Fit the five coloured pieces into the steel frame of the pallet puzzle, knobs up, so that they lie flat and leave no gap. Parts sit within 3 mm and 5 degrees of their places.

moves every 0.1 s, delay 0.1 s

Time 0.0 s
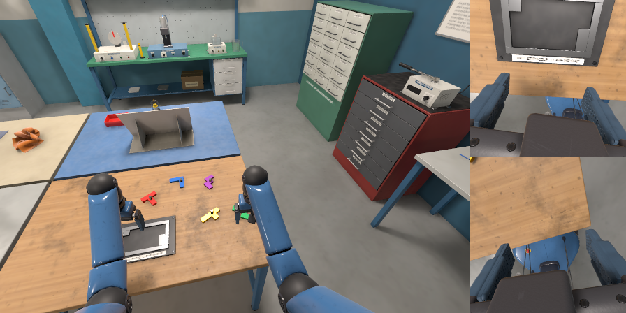C542 R515680362500600500600500508094e539646289 L403680353500600500600500508094e429645281 E496541

hold
B501500502
B504501508
R500500500 L500500500 B508502516
B512502523
B516503530
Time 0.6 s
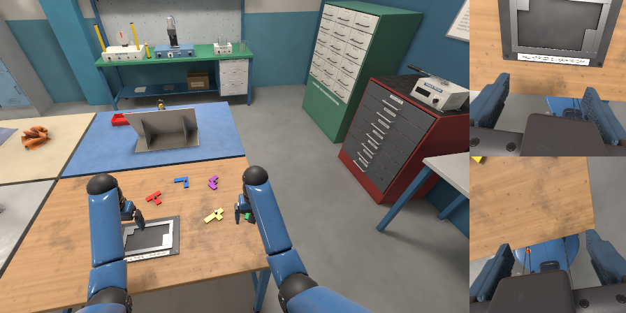C541 R515680362500600500600500508094e539646289 L402679353500600500600500508094e429645282 E496541

B520504537
B522505543
B525506549
B527507554
B530507558
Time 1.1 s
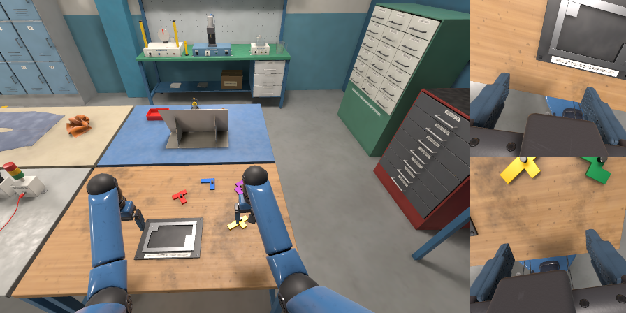C542 R515680362500600500600500508094e540646287 L403680353500600500600500508094e430645281 E496541

B531507561
B532507564
B533508565
B534508565
B533508564
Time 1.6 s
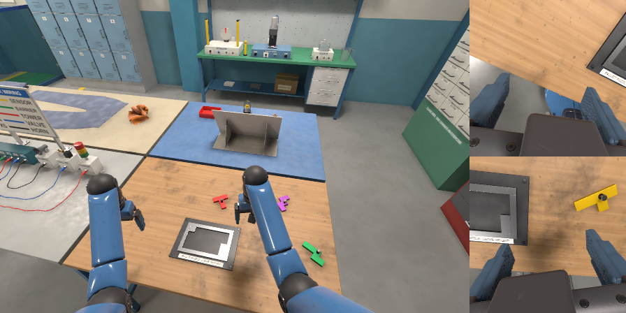C542 R515680362500600500600500508094e540646287 L403680353500600500600500508094e430645281 E496541

B532508564
B531508561
B529507557
B527506553
B524505548
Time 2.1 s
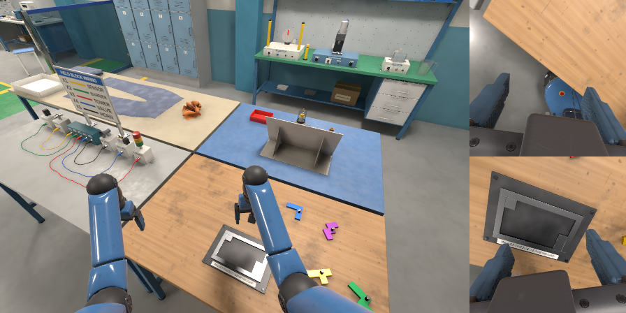C542 R515680362500600500600500508094e541646287 L403680352500600500600500508094e431645281 E496541

B521505542
B518504536
B515503529
B511502522
B507501514
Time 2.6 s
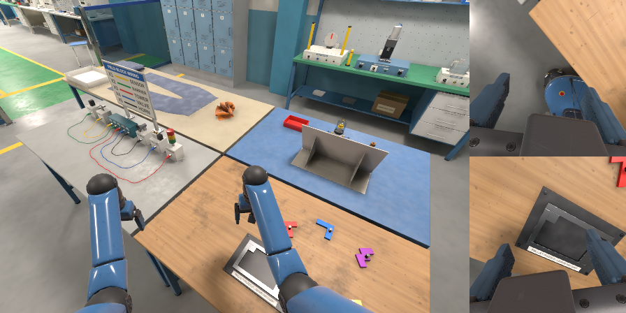C542 R516680362500600500600500508094e540646288 L403680353500600500600500508094e430645281 E496541

B504500506
hold
hold
hold
hold
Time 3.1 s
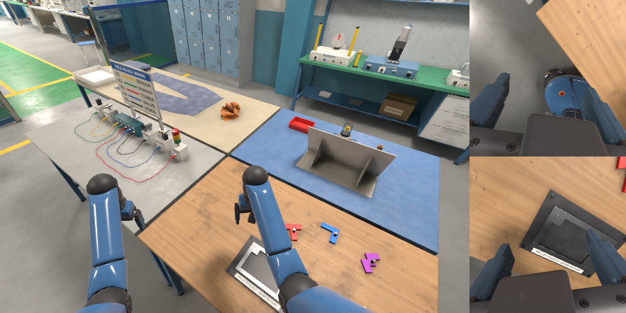C542 R515680362500600500600500508094e538646290 L403680353500600500600500508094e429645281 E496541

hold
E495503
E474513
E442530
E409547
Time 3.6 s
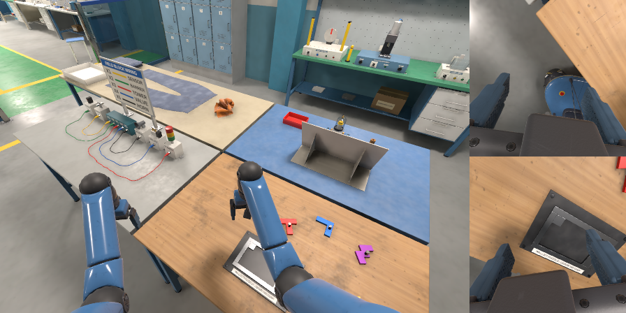C543 R508679363500600500599500514094e535645292 L396679347500600500599500514094e426645277 E492543

E388558
E384560
E399552
E430536
hold
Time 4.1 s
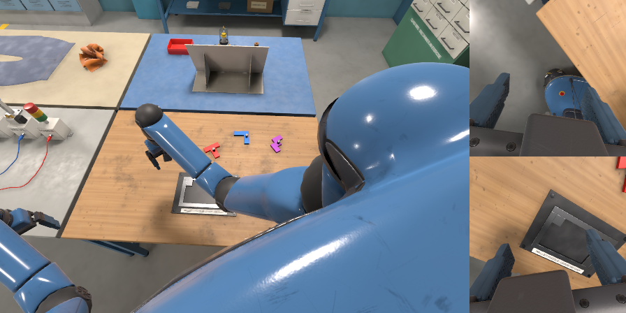C560 R434673350500600500576500565094e495639304 L348673277500600500576500565094e411639234 E460559

hold
hold
hold
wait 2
R500500500500500500460
R502500502501500501460
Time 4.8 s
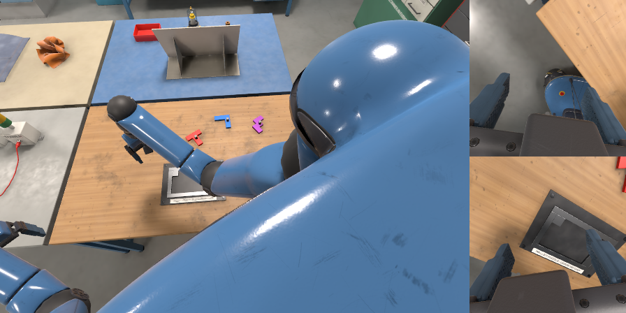C562 R424672344500600500570500571094e489638304 L345672264500600500570500571094e411638227 E455562

R504500505501501501460
R509504513500503500460
R514510521499505499460
R520518528499507499500
R523523533500508500500
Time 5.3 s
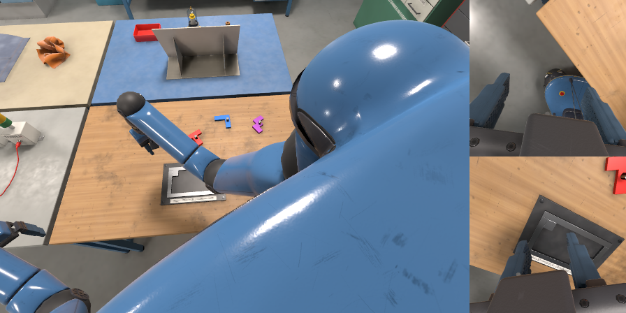C562 R429675352500600500574500567040e491639306 L345672264500600500570500571094e411638227 E455562

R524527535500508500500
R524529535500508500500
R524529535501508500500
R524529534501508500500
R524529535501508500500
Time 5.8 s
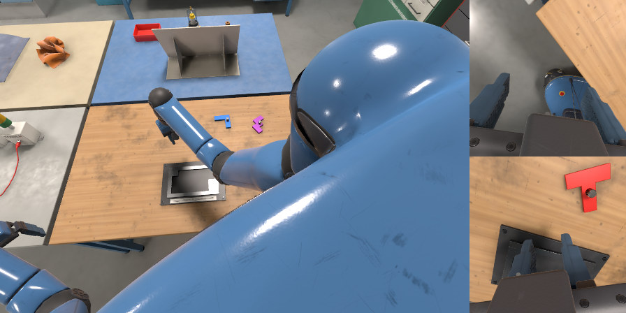C562 R442691371500600500584500554034e497639312 L345672264500600500570500571094e411638227 E455562

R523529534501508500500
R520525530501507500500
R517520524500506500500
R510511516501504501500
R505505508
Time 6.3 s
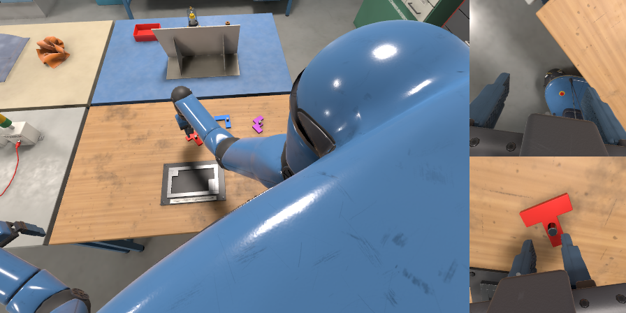C562 R453705387500600499590500543034e499635322 L345672264500600500570500571094e411638226 E455562

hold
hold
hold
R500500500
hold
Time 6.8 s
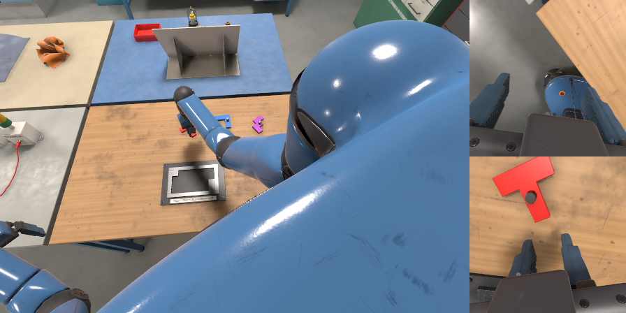C562 R454706388500600500591500542034e499635323 L345672264500600500570500571094e411638227 E455562

hold
R498499503501499500500
R494499508504498502500
R487500518510495505500
R481501527515492508500
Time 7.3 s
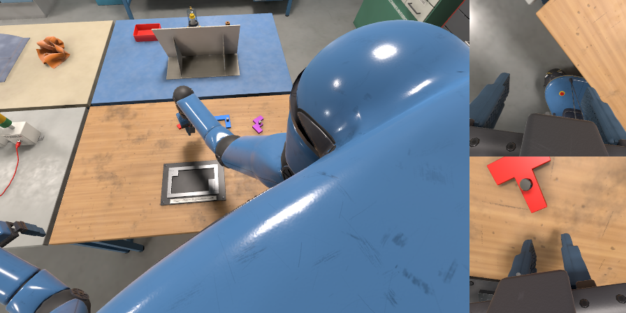C562 R452706391497600505589500545034e499634323 L345672264500600500570500571094e411638227 E455562

R478504530517491509500
R479509528515491509500
R486515519510494507500
R494517510506497504482
R498514503
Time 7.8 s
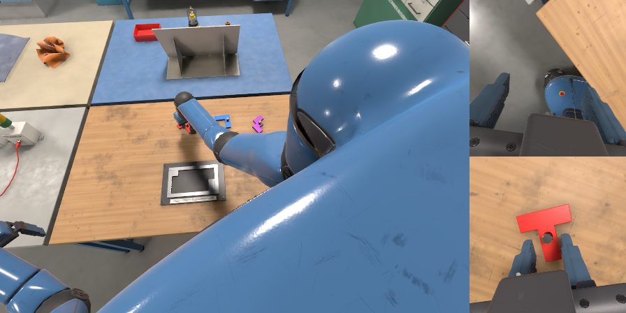C562 R442711404481595527582500557034e497633325 L345672264500600500570500571094e411638226 E455562

R500508500501500501465
hold
R501500500500500500500
R500500500
R500500500
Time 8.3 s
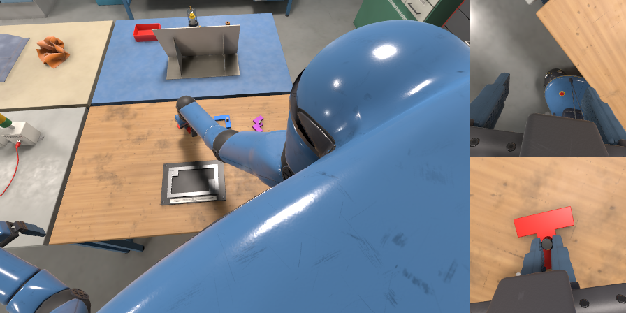C562 R442714404480594528582500557013e497632326 L345672264500600500570500571094e411638227 E455562

hold
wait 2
R500495500
R500489498500499500500
R501479490500495500500
R502472479500491500500
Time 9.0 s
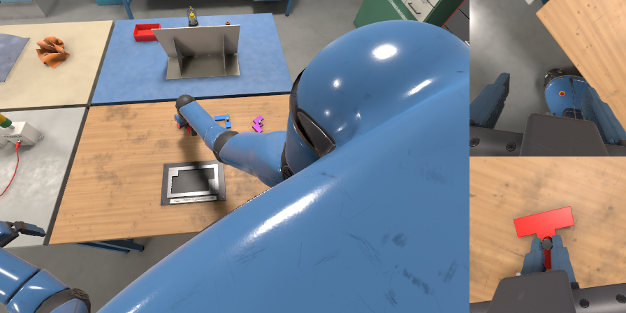C562 R442712404480594528582500558013e497633325 L345672264500600500570500571094e411638226 E455562

R504475463500485500500
R506483448500478500500
R506492440500474500500
R506498437500473500500
R507501436500473500500
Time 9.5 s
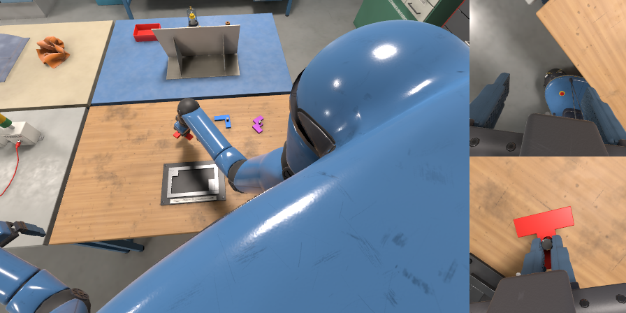C562 R444701382472594521559500581013e509645306 L345672264500600500570500571094e411638227 E455562

R507501436499473500500
R507502437499473500500
R507504439500474500500
R506509448500478501500
R505514460499483500500
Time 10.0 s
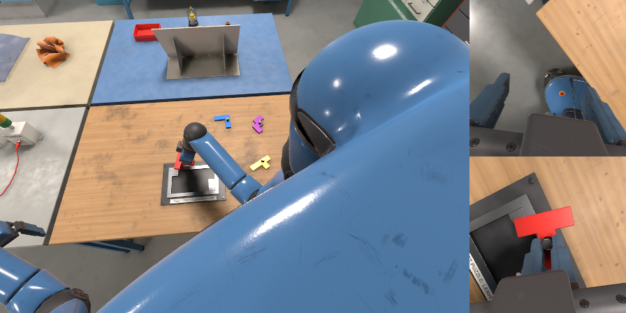C562 R448702348466594505513499599013e523651286 L345672264500600500570500571094e411638227 E455562

R503513477499490500500
R501508490500496500500
R500504497
R500501499500499500500
hold
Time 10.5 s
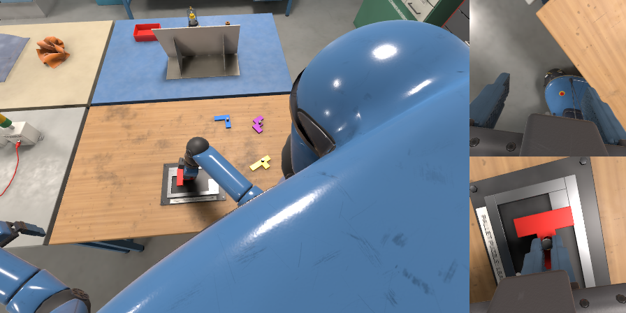C562 R450708336466594499496500600013e527652281 L345672264500600500570500571094e411638226 E455562

R501499500
R501500500
R500502500
R500504500
R500505500500501500500
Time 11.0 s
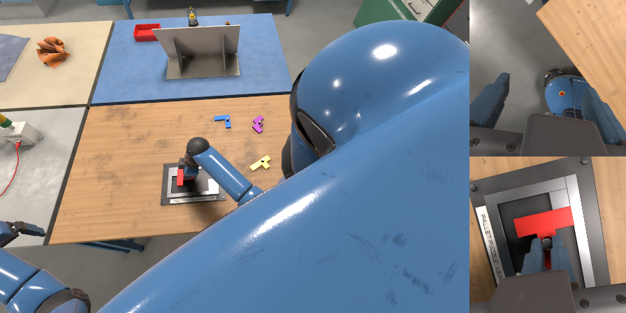C562 R450708336466594498495500600013e527652281 L345672264500600500570500571094e411638227 E455562

R501504500
R501504500
R500504500
R499504500
R499504500
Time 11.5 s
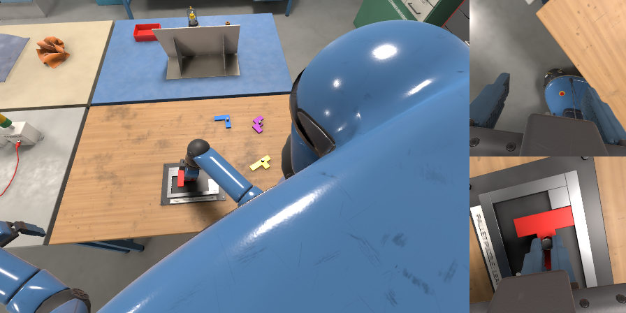C562 R450711336466594499496500600013e527652281 L345672264500600500570500571094e411638227 E455562

R499503501
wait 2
R499501500
hold
R500500500
hold
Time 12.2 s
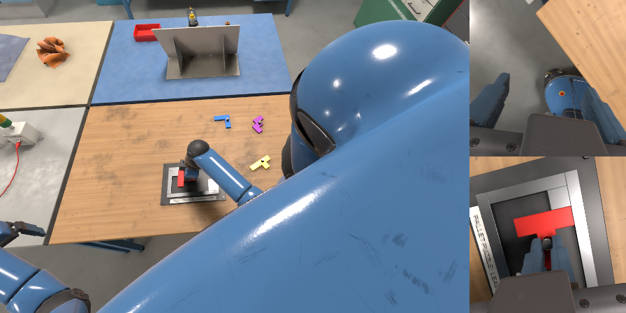C562 R449712336466594499496500600013e527652282 L345672264500600500570500571094e411638227 E455562

hold
hold
R500499500
hold
hold
hold
R500500500500500500512
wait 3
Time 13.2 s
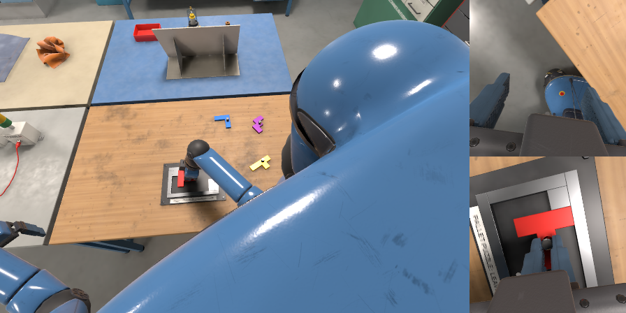C562 R450712336466594499496500600015e527652282 L345672264500600500570500571094e411638227 E455562

hold
hold
R500499499
R500496499
R501491500
R505485502500501500500
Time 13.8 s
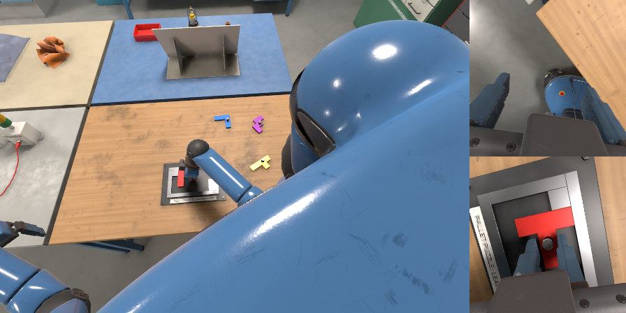C562 R449711336466594499496500600025e527652281 L345672264500600500570500571094e411638227 E455562

R513481504500502499509
R528487508500506497500
R543495512500509494500
R555500515499511493500
R560501518499512493500
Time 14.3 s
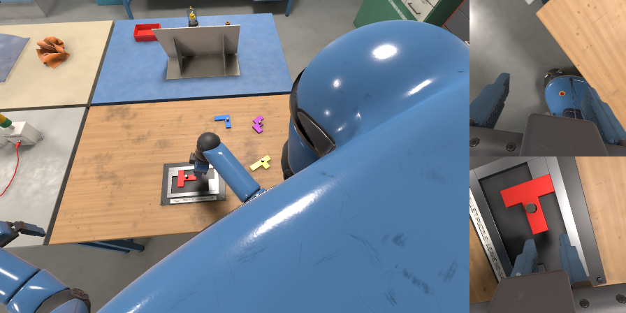C562 R464705341472596502506500600034e531652278 L345672264500600500570500571094e411638227 E455562

R559501524499513492500
R556501530499513491500
R558501531498513491500
R562501528498513491500
R566500521498513492500
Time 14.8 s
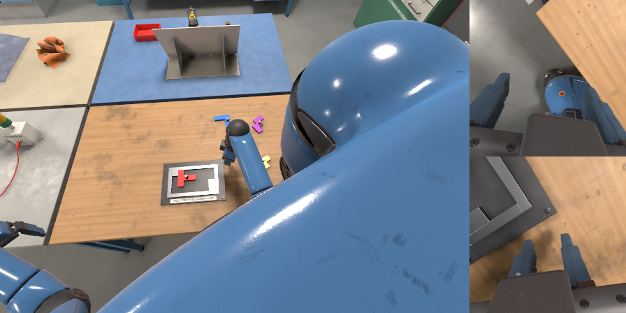C562 R497705355486599504530500595034e531652276 L345672264500600500570500571094e411638227 E455562

R568500512497513492500
R562500502497512493500
R551501496497510494500
R533501495498506495500
R516501497499503497500
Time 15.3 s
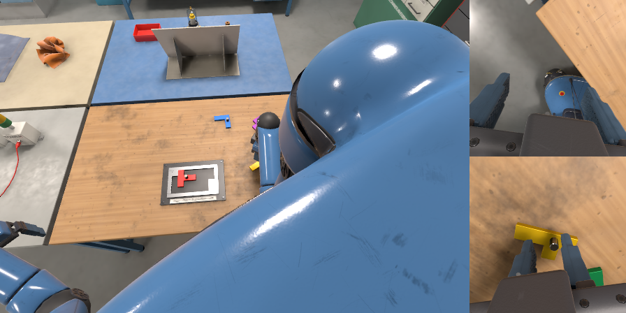C562 R528705358498600500550501587034e529652278 L345672264500600500570500571094e411638227 E455562

R506501499
hold
R501500500500500499500
hold
hold
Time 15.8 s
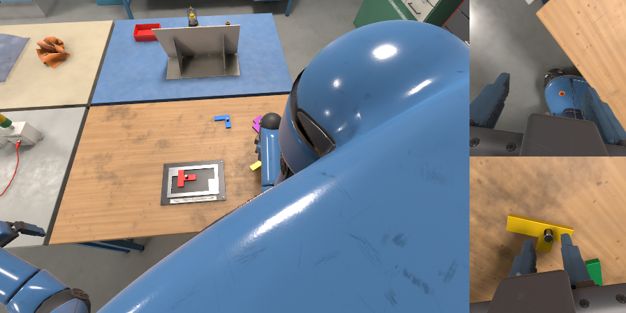C562 R531706358500600500551500586034e530652278 L345672264500600500570500571094e411638226 E455562

hold
R500501500
R501507500
R502513500
R501518500
R501520500500500500483
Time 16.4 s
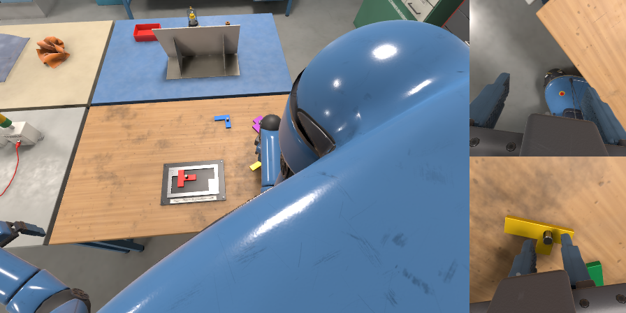C562 R531709358500600500551500586034e530652278 L345672264500600500570500571094e411638227 E455562

R500515500
R500508500
R500503500
hold
hold
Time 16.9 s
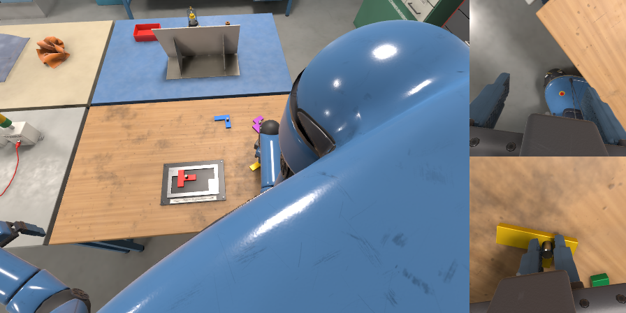C562 R531716358500600500551500586017e530652278 L345672264500600500570500571094e411638226 E455562

R500500499500500500483
hold
R500500500
hold
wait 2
R500495500
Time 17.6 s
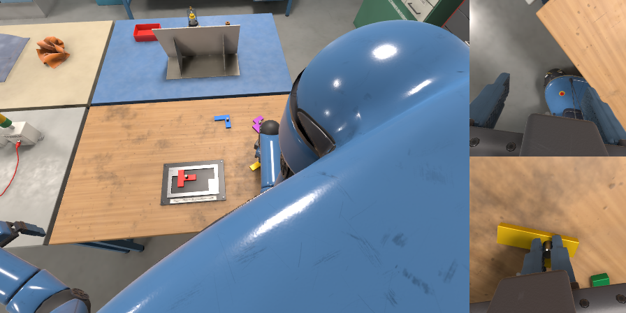C562 R531716358500600500551500586013e530652278 L345672264500600500570500571094e411638227 E455562

R498489500
R490478502500502500500
R478470504500505500500
R460475505500508500500
R446485504500511500500
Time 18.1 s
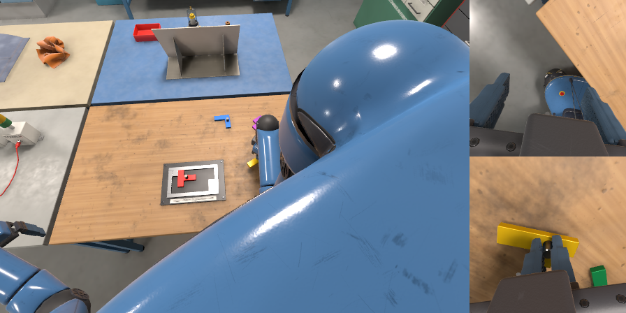C562 R526707358500600500554500584013e529652278 L345672264500600500570500571094e411638226 E455562

R438493495500512501500
R437498485500513501500
R440500477500514501500
R443500474499514501500
R443500477499513501500
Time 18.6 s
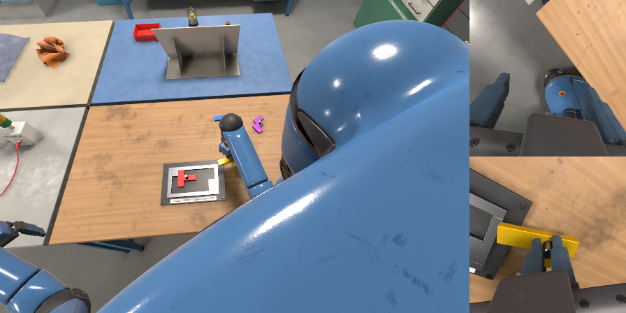C562 R494703353501600500572499569013e529652281 L345672264500600500570500571094e411638226 E455562

R442500483500513501500
R447501488500512501500
R455503491499510501500
R470509494499507501500
R485513497
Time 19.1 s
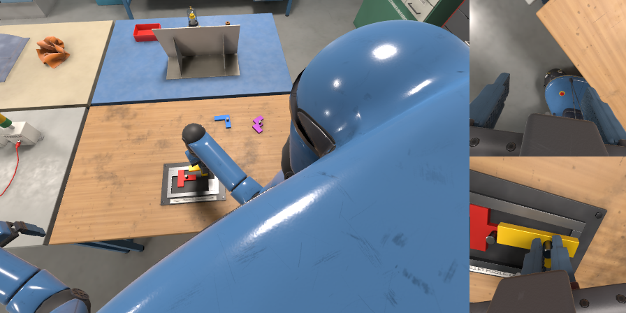C562 R465704344501600500586499551013e521651288 L345672264500600500570500571094e411638226 E455562

R495512499500501501500
R499508500
hold
hold
hold
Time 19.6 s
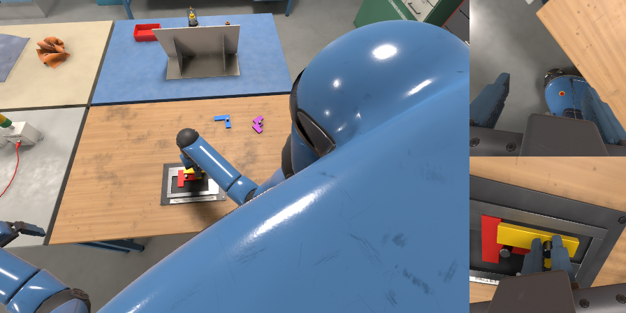C562 R461709344500600500588500548013e519651289 L345672264500600500570500571094e411638227 E455562

R500500500
R500502500
R500503500
R500504499
R500505499
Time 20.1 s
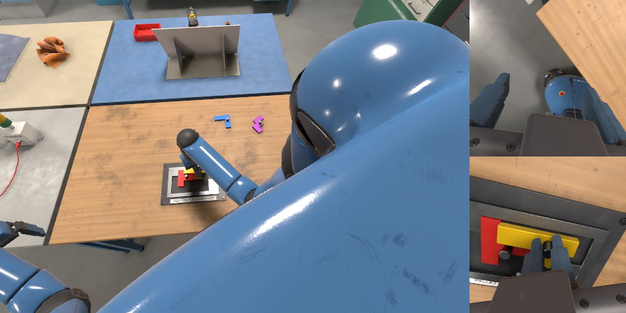C562 R461710344500600500588500548013e519651289 L345672264500600500570500571094e411638227 E455562

R501505500
R500505500
R500505500
R500503500
hold
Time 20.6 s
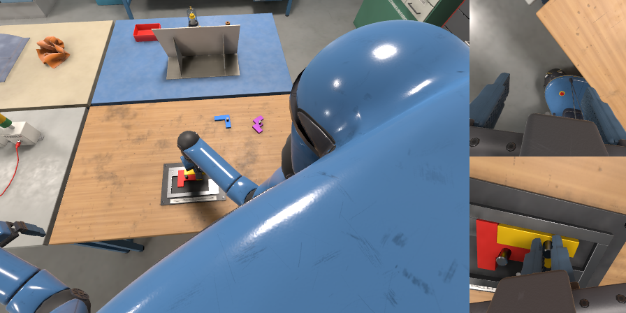C562 R461713344500600500588500548013e519651289 L345672264500600500570500571094e411638226 E455562

hold
R500500500500500500512
hold
hold
hold
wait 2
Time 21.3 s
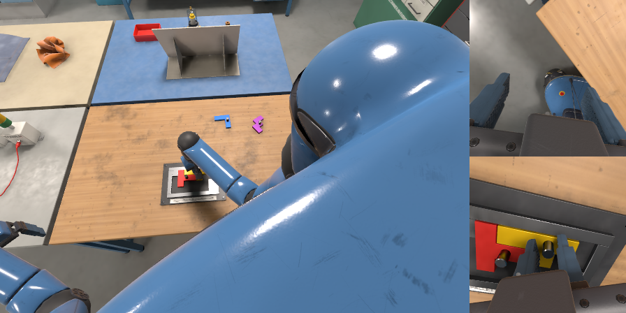C562 R461714344500600500588500548025e519651289 L345672264500600500570500571094e411638227 E455562

R500499500
R500495500
R501489501500500500509
R505483503500501500500
R510479509500502500500
R521485520500504500500
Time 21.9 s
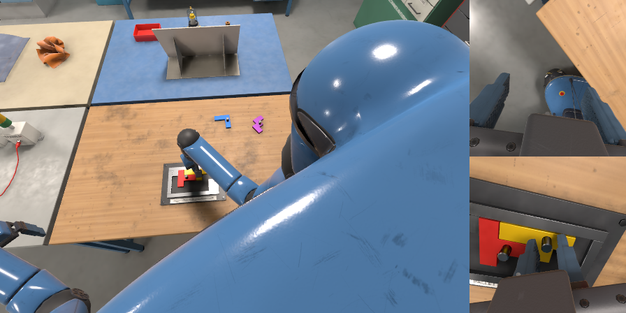C562 R462709344500600500588500548025e520651289 L345672264500600500570500571094e411638227 E455562

R532494530500507500500
R540499537500508500500
R544500541500509499500
R546500543500510499500
R546499543501510499500
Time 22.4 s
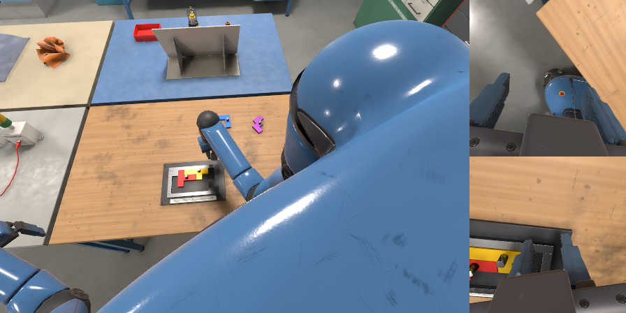C562 R479705361499600499593501536034e521650293 L345672264500600500570500571094e411638227 E455562

R546500543501509499500
R546500543501509500500
R546499543500510500500
R546499543500510499500
R546500544501510499500
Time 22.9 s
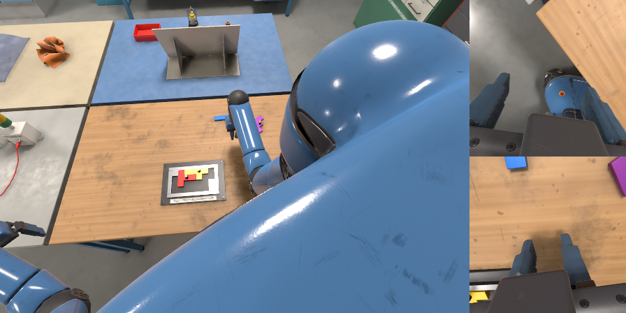C562 R505705385499600499598501518034e523647307 L345672264500600500570500571094e411638227 E455562

R545500542501509499500
R540499538501508499500
R533500531501507500500
R522500520500505500500
R511500510
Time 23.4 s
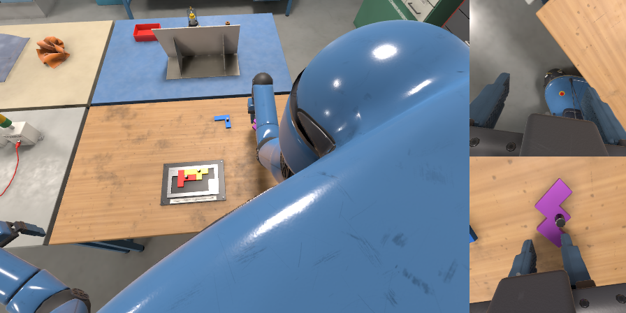C562 R527706406499600500600501502034e529639326 L345672264500600500570500571094e411638226 E455562

R503500504501501499500
hold
R500499500
hold
hold
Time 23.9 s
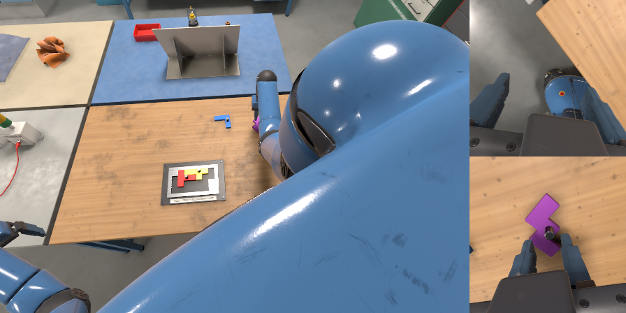C562 R530706409500600500600500499034e530637330 L345672264500600500570500571094e411638227 E455562

hold
R500501500
R501507501500499500500
R502513501
R501518501500499500500
R501520500500499500483
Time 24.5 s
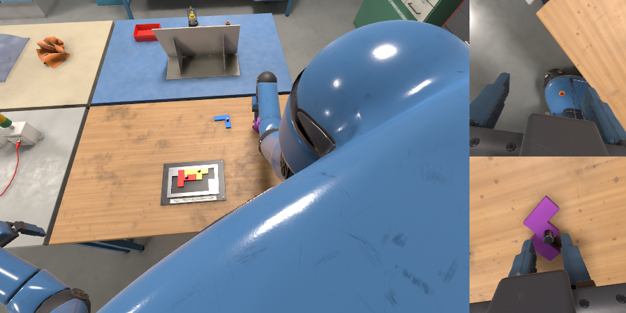C562 R531709409500600500600500500034e530636331 L345672264500600500570500571094e411638227 E455562

R501515500
R500508500
R500503500
hold
hold
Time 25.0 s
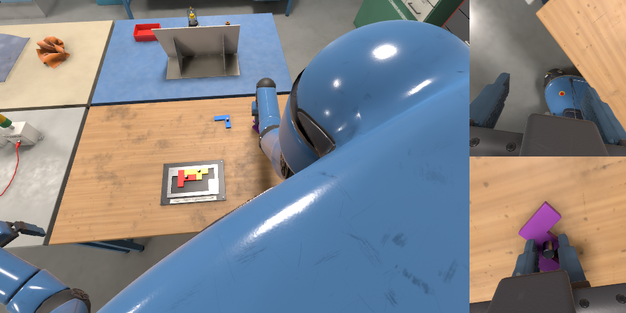C562 R531716409500600500600500501020e530635332 L345672264500600500570500571094e411638226 E455562

R500500500500500500483
R500500500
hold
hold
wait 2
R500495499
